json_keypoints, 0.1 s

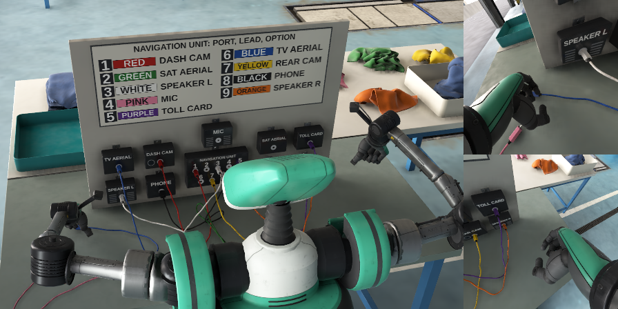R 457 -391 257, 12 40 -91, 62 -75 -25, 9, tips 18 30 106, 17 65 108, 7 43 74, -10 40 66, -22 39 59. L 603 420 24, 7 -31 -95, -97 -23 0, 14, tips 18 -26 107, 17 -67 107, 6 -43 74, -10 -40 66, -21 -39 60. Base. Camera -828 367 1272, 79 -23 -57, -25 -97 3
{"right": {"points": [443.1, -439.9, 365.4, 448.0, -380.5, 260.2, 466.1, -402.5, 252.8], "thumb": [17.6, 29.7, 106.3], "index": [17.5, 64.9, 107.8], "middle": [6.7, 43.4, 73.7], "ring": [-9.7, 40.1, 66.0], "little": [-21.5, 39.3, 59.4]}, "left": {"points": [595.0, 458.0, 137.7, 586.9, 416.5, 24.1, 619.8, 424.3, 24.0], "thumb": [17.5, -26.5, 106.5], "index": [17.5, -67.4, 107.4], "middle": [6.0, -43.2, 74.0], "ring": [-10.0, -40.2, 65.9], "little": [-21.4, -39.5, 59.6]}, "base": [0.0, 0.0, 0.000]}

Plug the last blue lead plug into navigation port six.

{"right": {"points": [443.3, -439.9, 365.3, 448.1, -380.4, 260.1, 466.4, -402.5, 252.6], "thumb": [17.6, 29.6, 106.3], "index": [17.5, 64.8, 107.8], "middle": [6.7, 44.2, 73.0], "ring": [-9.8, 40.0, 65.3], "little": [-21.5, 38.8, 59.6]}, "left": {"points": [601.1, 451.0, 133.4, 593.2, 409.6, 19.8, 625.9, 417.3, 19.6], "thumb": [17.3, -26.9, 105.9], "index": [16.8, -66.9, 107.7], "middle": [6.0, -43.2, 74.1], "ring": [-10.0, -40.2, 66.0], "little": [-21.1, -39.5, 59.6]}, "base": [0.1, 0.0, 0.000]}
